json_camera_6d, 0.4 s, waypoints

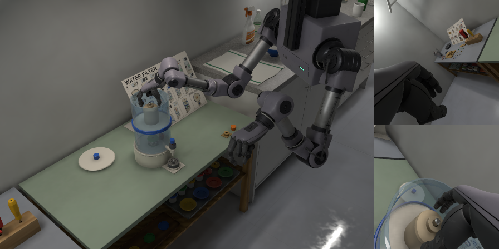R -173 -94 1783, 4 82 57, -96 -13 25, 71, tips 16 4 125, 24 90 126, 5 90 126, -12 43 56, -28 40 51. L 170 117 1241, -13 96 27, 92 1 40, 24, tips 15 -27 124, 22 -67 126, 5 -66 125, -11 -40 66, -27 -38 59. Base. Camera 1245, -3 -82 -57
{"right": {"position": [-0.173, -0.094, 1.783], "rotation": [-0.283, 0.554, -0.783, -0.958, -0.132, 0.253], "gripper": 0.071, "thumb": [0.016, 0.004, 0.125], "index": [0.024, 0.090, 0.126], "middle": [0.005, 0.090, 0.126], "ring": [-0.012, 0.043, 0.056], "little": [-0.028, 0.040, 0.051]}, "left": {"position": [0.170, 0.117, 1.241], "rotation": [-0.379, -0.295, 0.877, 0.917, 0.010, 0.399], "gripper": 0.024, "thumb": [0.015, -0.027, 0.124], "index": [0.022, -0.067, 0.126], "middle": [0.005, -0.066, 0.125], "ring": [-0.011, -0.040, 0.066], "little": [-0.027, -0.038, 0.059]}, "base": [0.000, 0.000, 0.000]}

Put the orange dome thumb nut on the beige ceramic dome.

{"right": {"position": [-0.167, -0.150, 1.755], "rotation": [-0.282, 0.550, -0.786, -0.959, -0.136, 0.249], "gripper": 0.081, "thumb": [0.015, -0.001, 0.125], "index": [0.025, 0.095, 0.126], "middle": [0.005, 0.094, 0.126], "ring": [-0.012, 0.041, 0.065], "little": [-0.028, 0.038, 0.058]}, "left": {"position": [0.170, 0.117, 1.241], "rotation": [-0.379, -0.291, 0.878, 0.917, 0.009, 0.399], "gripper": 0.025, "thumb": [0.015, -0.027, 0.124], "index": [0.022, -0.067, 0.126], "middle": [0.005, -0.066, 0.125], "ring": [-0.011, -0.041, 0.066], "little": [-0.027, -0.038, 0.059]}, "base": [0.000, 0.000, 0.000]}
